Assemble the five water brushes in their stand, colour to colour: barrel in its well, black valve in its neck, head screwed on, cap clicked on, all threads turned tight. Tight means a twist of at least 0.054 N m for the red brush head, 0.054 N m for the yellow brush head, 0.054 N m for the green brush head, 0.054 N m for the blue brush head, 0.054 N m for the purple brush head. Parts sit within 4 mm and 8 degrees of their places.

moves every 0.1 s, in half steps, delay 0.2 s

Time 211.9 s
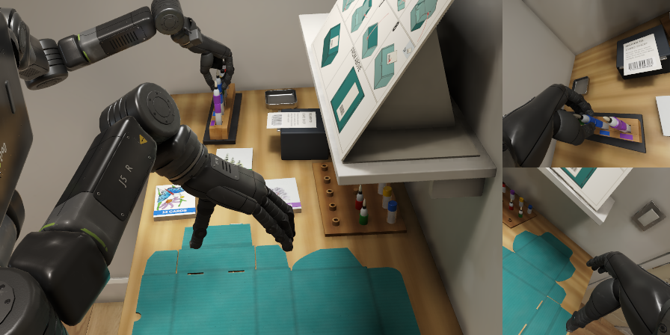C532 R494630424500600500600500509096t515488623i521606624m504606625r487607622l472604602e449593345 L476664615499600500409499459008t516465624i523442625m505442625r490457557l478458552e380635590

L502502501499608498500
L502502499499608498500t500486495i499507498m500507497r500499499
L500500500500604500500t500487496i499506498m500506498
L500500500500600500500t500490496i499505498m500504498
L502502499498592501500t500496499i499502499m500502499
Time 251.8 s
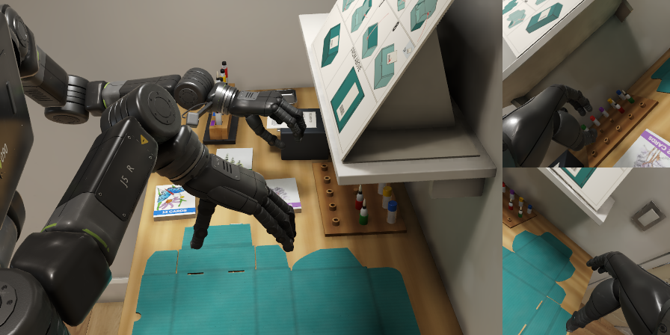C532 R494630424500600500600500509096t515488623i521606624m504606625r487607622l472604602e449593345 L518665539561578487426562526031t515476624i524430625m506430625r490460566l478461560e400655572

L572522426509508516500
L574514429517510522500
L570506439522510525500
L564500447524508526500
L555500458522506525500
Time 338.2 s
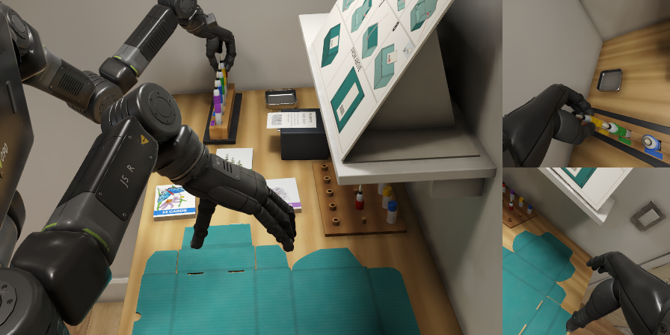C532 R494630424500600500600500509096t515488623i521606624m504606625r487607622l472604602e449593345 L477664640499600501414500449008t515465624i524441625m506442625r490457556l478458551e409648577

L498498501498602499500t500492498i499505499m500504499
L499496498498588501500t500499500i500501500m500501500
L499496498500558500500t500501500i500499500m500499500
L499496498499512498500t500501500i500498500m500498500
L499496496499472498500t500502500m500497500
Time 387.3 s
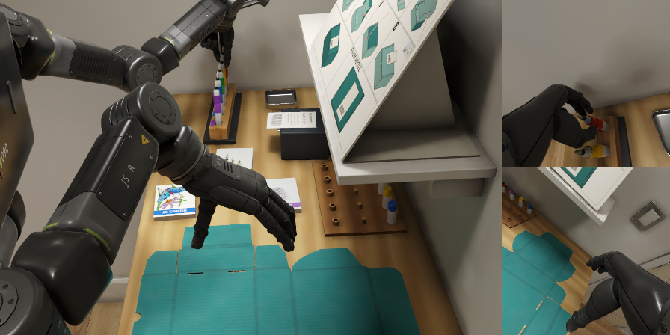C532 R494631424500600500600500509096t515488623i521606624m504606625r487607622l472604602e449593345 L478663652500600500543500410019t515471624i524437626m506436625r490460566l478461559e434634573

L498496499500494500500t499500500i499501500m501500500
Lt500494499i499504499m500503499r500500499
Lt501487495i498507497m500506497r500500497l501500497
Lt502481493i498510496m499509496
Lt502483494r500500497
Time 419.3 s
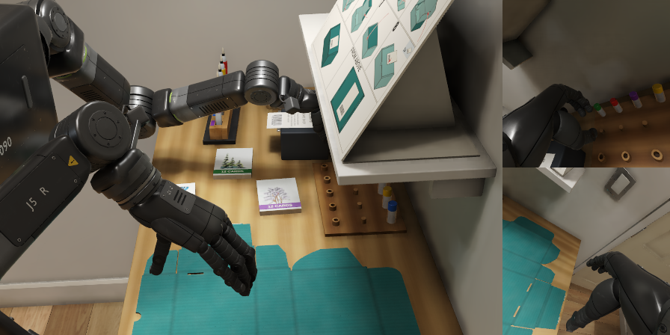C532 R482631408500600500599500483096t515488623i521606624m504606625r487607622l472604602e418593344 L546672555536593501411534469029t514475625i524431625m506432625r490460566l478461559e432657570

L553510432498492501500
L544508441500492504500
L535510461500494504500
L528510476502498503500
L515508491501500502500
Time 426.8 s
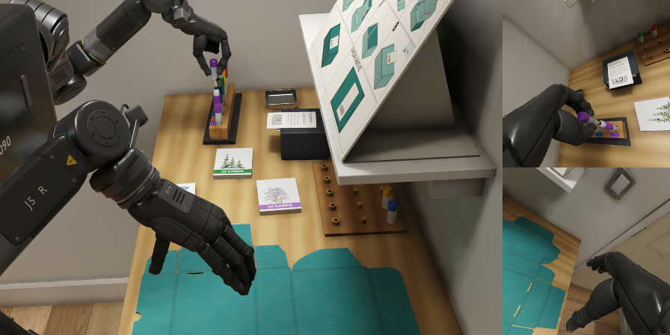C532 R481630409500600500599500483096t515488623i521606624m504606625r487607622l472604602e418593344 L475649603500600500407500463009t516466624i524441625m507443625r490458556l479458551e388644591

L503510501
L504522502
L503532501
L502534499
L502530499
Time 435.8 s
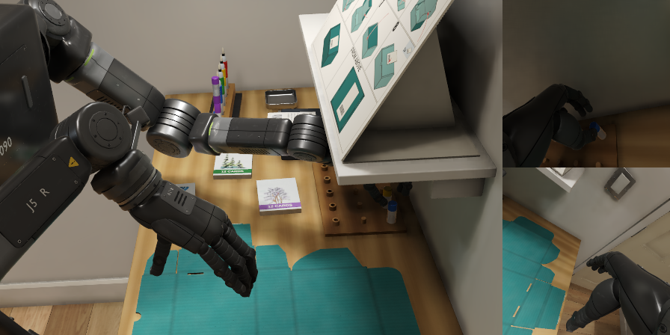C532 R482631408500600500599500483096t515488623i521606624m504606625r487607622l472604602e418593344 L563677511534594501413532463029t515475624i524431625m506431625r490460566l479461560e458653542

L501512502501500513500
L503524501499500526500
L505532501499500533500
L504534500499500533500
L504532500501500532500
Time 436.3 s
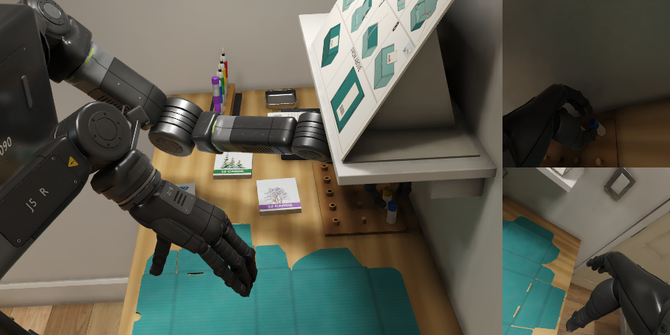C532 R482631408500600500599500483096t515488623i521606624m504606625r487607622l472604602e418593344 L563680511526597501410524463029t515475624i524431625m506431625r490460566l479461560e460651540

L503528501500500528500
L501516502500500516500
hold
hold
Lt500497500i500502500m500502500
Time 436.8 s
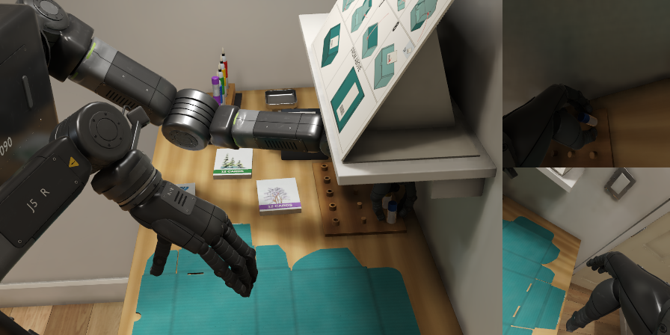C532 R482631408500600500599500483096t515488623i521606624m504606625r487607622l472604602e418593344 L564688511500600500407501463029t515475624i524431625m506431625r490460566l479461560e467643533

Lt500494500i500508500m500508500
Li500510500m500510500
Lt500495500i500505500m500505500
Lt500496500i500504500m500504500
Lt500496500
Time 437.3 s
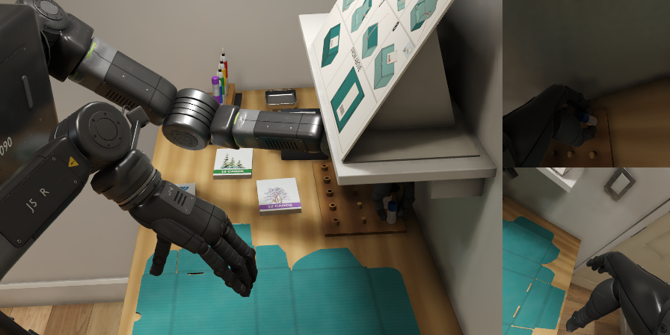C532 R482631408500600500599500483096t515488623i521606624m504606625r487607622l472604602e418593344 L564688511500600500407500463016t515470624i524439625m506439625r490460566l479461560e468643533

Lt501494498i499504499m500504499
Lt502482493i498509497m499509496r500500497l500500498
Lt503474489i497513495m499512494
Lt502479492i498511496m500510495r500500497l501500497
Li498512495r500500497
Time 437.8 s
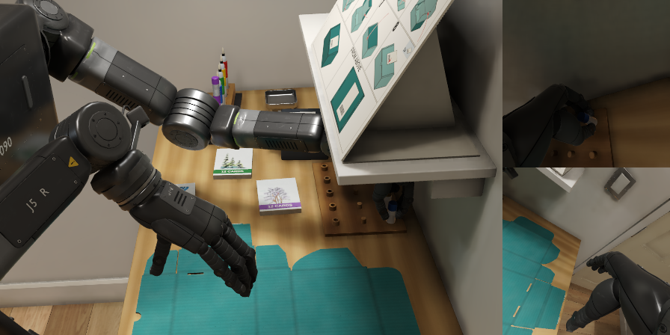C532 R482631408500600500599500483096t515488623i521606624m504606625r487607622l472604602e418593344 L564688511500600500407501463008t515465624i524441625m506442625r490460565l479461559e468643533

Lt501482494l501499498
Lt501483494i498511496m499509496r500500497l500500498
Lt501484494i498509497m499508496r500500497l500500498
L497490502500500496500t501486495i498508498m499507497l500500498
L494478501500500484500t501487496i498507498r500499497l500499498
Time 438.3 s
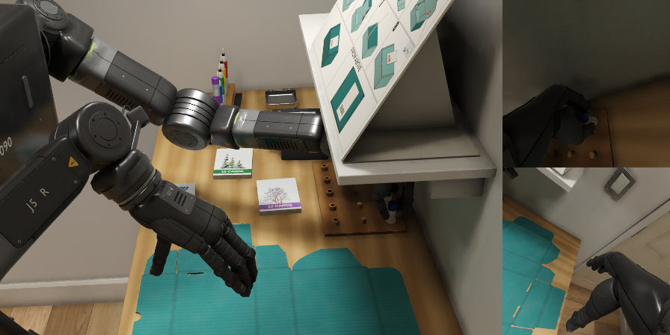C532 R482631408500600500599500483096t515488623i521606624m504606625r487607622l472604602e418593344 L564688511500600500407501463008t515465624i525442625m506442625r491460560l479460555e468643533

L490470503499500475500t500488496m500506497l500499498
L488466503501500469500t500489497m500505498r499499498l500499498
L476466510503498473500t500490497r499499499e465530539
L457468521504494479500i498506498l500499499
L438470541507490484500m500504498r500498499
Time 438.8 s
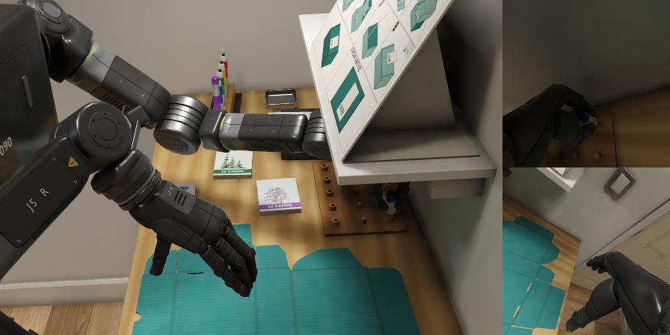C532 R482631408500600500599500483096t515488623i521606624m504606625r487607622l472604602e418593344 L562682511518598501409517463009t515466624i525442625m506442625r490459557l479459552e462649538

L428470559505488485500t500490497
L423470571504488486500t500491497
L425472577500488488500
L429472580494488494500e440506571
L432468582490490499500t501489497e443496573
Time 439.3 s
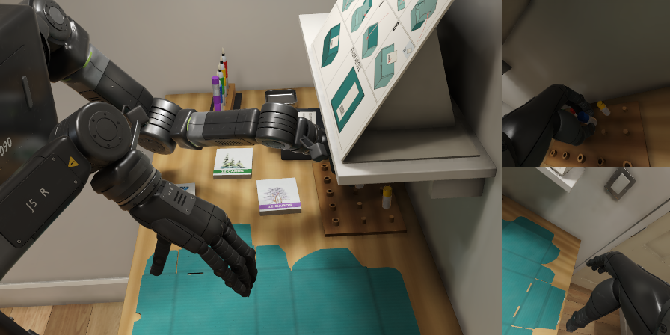C532 R482631408500600500599500483096t515488623i521606624m504606625r487607622l472604602e418593344 L546674524533594507416532456009t515466624i524442625m506442625r490457556l478458551e448657552

L435466583489492502500t501488496i499507497m500505498e445490572
L436468584487492505500t501487496e446486569
L438468583485492506500e446480567
L439466585486492508500t501487496i498507498m500506498
L439466585490492511500t501486495
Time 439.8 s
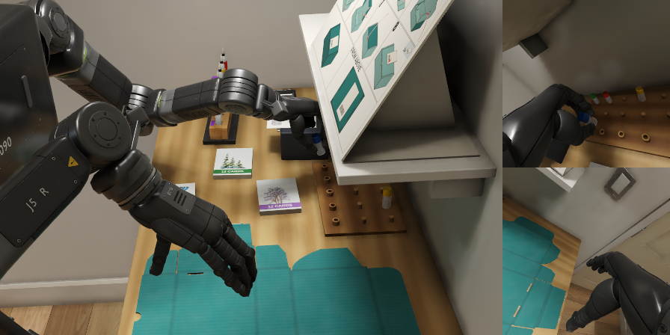C532 R482631408500600500599500483096t515488623i521606624m504606625r487607622l472604602e418593344 L527665548532595499421526445009t515466624i525442625m506442625r490457556l478458551e430655574

L439466585492492514500i498508497m500507497
L442466583495494515500t501487496i498508497
L442466583498494515500
L442468583502494515500t501488496i498507497m499506497
L442470583505494516500
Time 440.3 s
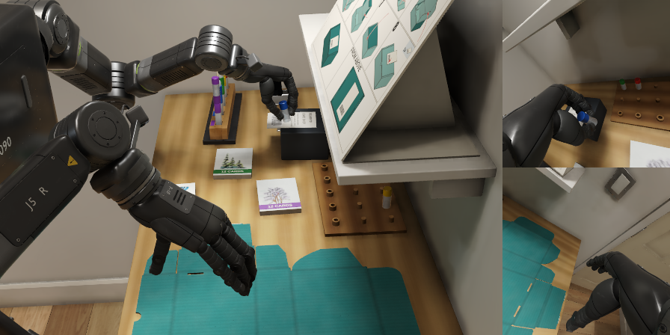C532 R482630408500600500599500483096t515488623i521606624m504606625r487607622l472604602e418593344 L513658567523597494422515439009t515466624i524442625m506442625r490457556l478458551e419649586

L444470582507494517500t501488497i498507498m500505498
L442470583507494517500t501487496m500506498
L441472581506494515500t502485495i498508497m500507497
L438474581505496513500t501486495m500506497
L438478581504496511500t501488496i499508497
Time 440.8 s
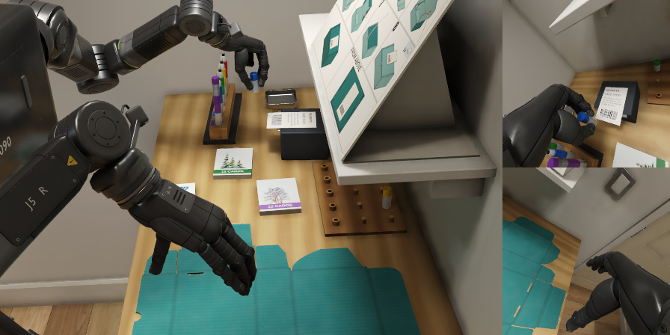C532 R482630408500600500599500483096t515488623i521606624m504606625r487607622l472604602e418593344 L497650590510600499424507436009t515466624i524442625m506442625r490457556l478458551e408642594

L439484578502496511500t501489497i499507498m500505498
L443490569501496509500
L451494559499498505500
L462502546
L472512531498500501500t501490497i498506498m500504498e473504493
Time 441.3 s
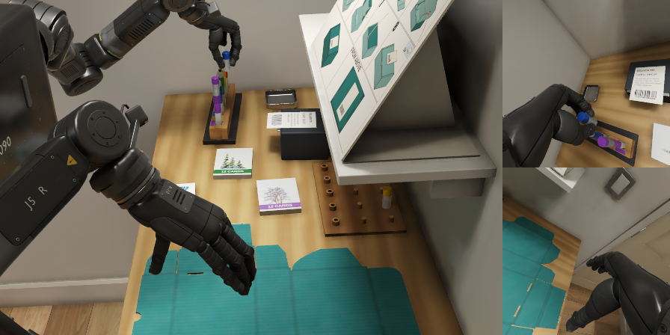C532 R481630409500600500599500483096t515488623i521606624m504606625r487607622l472604602e418593344 L481646610501600501425501434009t515466624i524442625m506442625r490457556l478458551e398641594

L482514517t501492497e478504494
Li499505498
L502500499t500492498m500503499
Lt501489497i499506498m500504498
Lt501486495i498508497m500506497
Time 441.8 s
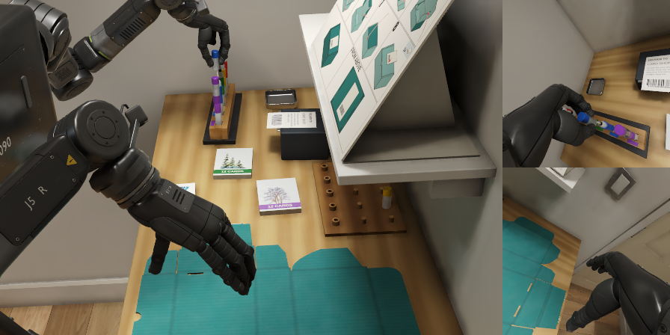C532 R481630409500600500599500483096t515488623i521606624m504606625r487607622l472604602e418593344 L475648616500600500425500434009t515467624i524442625m506442625r490457556l478458551e392643593

hold
Lt501487496m500506498
Lt501486496
L504498495t501484495i498509497m500507497
Lt501485495
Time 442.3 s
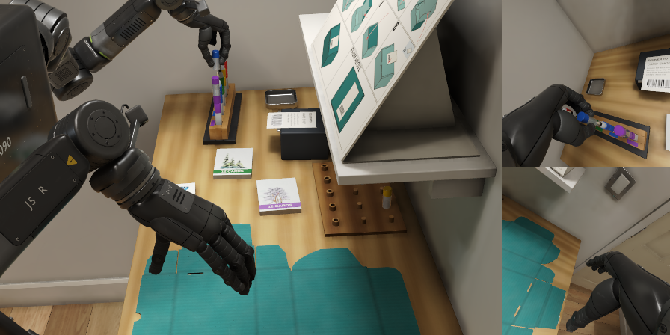C532 R481630409500600500599500483096t515488623i521606624m504606625r487607622l472604602e418593344 L475649616500600500425500434009t515466624i524442625m506442625r490457556l478458551e392643593

Lt501486496i499508497m499506497
L501498497t501488496i499507497
Lt501489497m499505498
Lt501490497i498506498
L502508499t501489497
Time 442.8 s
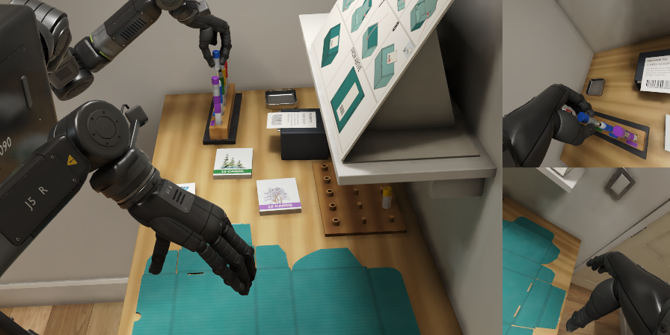C532 R481630409500600500599500483096t515488623i521606624m504606625r487607622l472604602e418593344 L476648615500600500425500434008t515466624i524442625m506442625r490457556l478458551e392643593

L502520499t501488496
L500530500
L499534498
L501530497t501490497
L501522497
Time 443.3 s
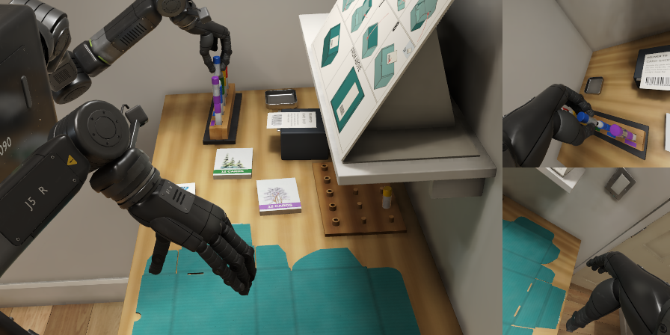C532 R481630409500600500599500483096t515488623i521606624m504606625r487607622l472604602e418593344 L476653616500600500425500434009t515466624i524442625m505442625r490457556l478458551e391644591

L502518499
L502516499t500492498i499506498m500504498
L502510499t500496499i500502499m500502499
Lt500501500i500499500m500499500
hold
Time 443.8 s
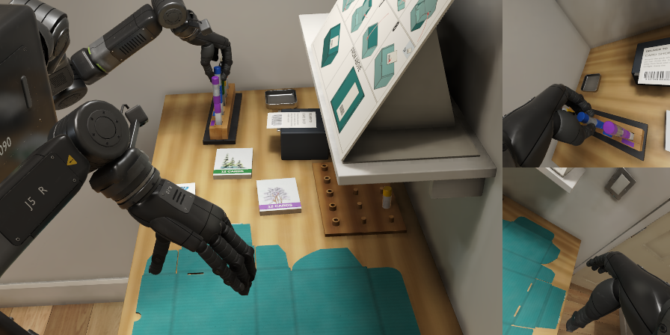C532 R481630409500600500599500483096t515488623i521606624m504606625r487607622l472604602e418593344 L476659615500600500425500434009t515466624i524442625m505442625r490457556l478458551e389647589

Lt500501500i500498500m500498500
Lt500502500i500497500m500497500
Lt500504500i500495500m500494500
Lt500506500i500494500m500493500r500501502l500500503
Lt500504500m501495500r500502506l500501504
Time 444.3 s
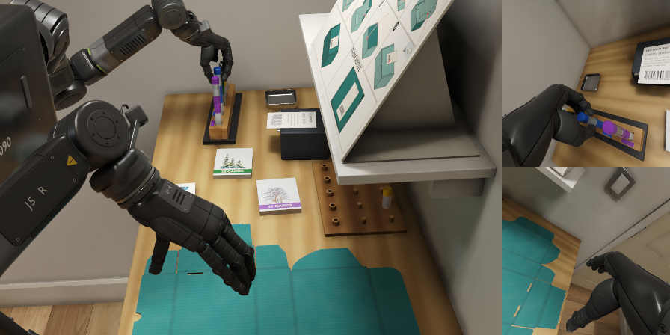C532 R481630409500600500599500483096t515488623i521606624m504606625r487607622l472604602e418593344 L476659615500600500425500434015t515469624i524438625m505439625r490457556l478458551e389647588

Lr500501504
Lr500503504l501502505
Lr500502504
hold
Ll500500502
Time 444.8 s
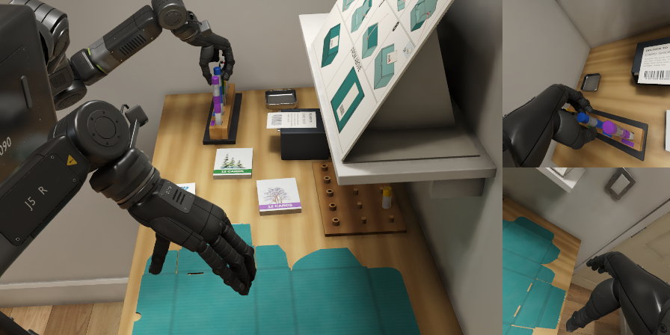C532 R481630409500600500599500483096t515488623i521606624m504606625r487607622l472604602e418593344 L476659615500600500425500434025t515473624i524433625m506433625r490460562l478460557e389647588

Lr500499501
Lr500499501
L501492497r500499501
L501476497
L502462499t501499500r500500501
L501458497t501493498i499503499m500503499r500500499l501500499
L500462496t500497500i500503500m500503500r500500501l500501500
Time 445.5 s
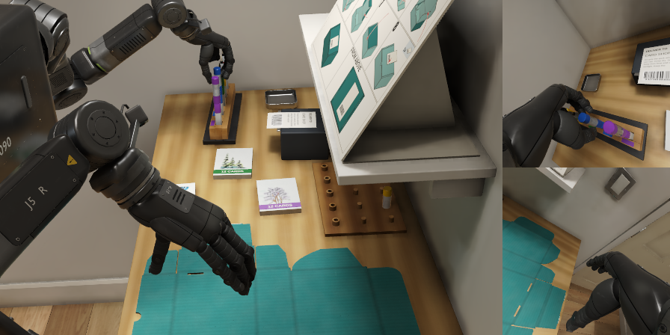C532 R481630409500600500599500483096t515488623i521606624m504606625r487607622l472604602e418593344 L476656615500600500425500434025t515474624i524433625m506433625r490460565l478460560e390646590

L500468496t501492498i499504499m500504499r500500499l500500499
L501478497t502483495i499508498m499508497r500499498l500500498
L501488497t500503501i500499501m500499501r500500501l501500500
Lt500497500i500502500m500502500r499500500l501500500
Lt499511503i501496501m501496502r500500502l500500502
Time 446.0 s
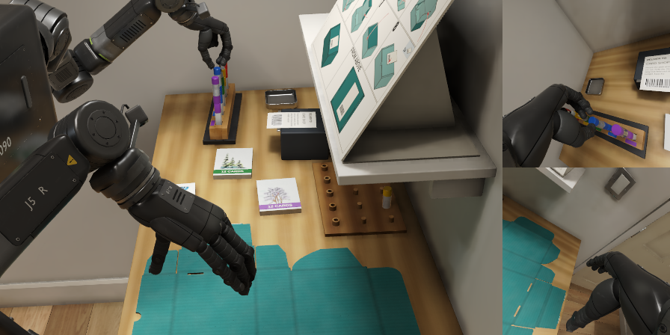C532 R481630409500600500599500483096t515488623i521606624m504606625r487607622l472604602e418593344 L475649615500600500425500434005t516460621i523440624m506440623r490459564l479461558e392644592

Lt499505502i500499501l500500501
Lt500499500i500501500m500501500r501500500
Lt500500501i500500501m500500501r499500500
Lt500496499i500502499m500501500r499500500
Lt501489497i499506498m500505498r500500498l500500498
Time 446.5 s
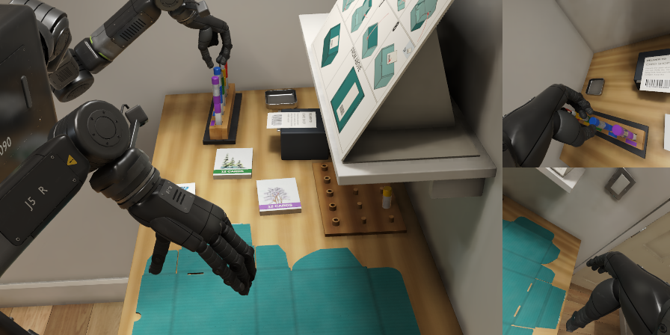C532 R481630409500600500599500483096t515488623i521606624m504606625r487607622l472604602e418593344 L475649615500600500425500434016t515468624i523437625m507437625r490460566l479461560e392644592

Lt500498500i500504500m500504500r501500500l501500500
Lt500494498i500503499m500503499r500500499l500500499
Lt499506502i501497501m500499501r500500501l500500501
Lt499500500i500501500m500501500
Lt501490497i499506499m499506498r500500499l500500499
Lt500502501i500501501m500501501r500500501l501500500
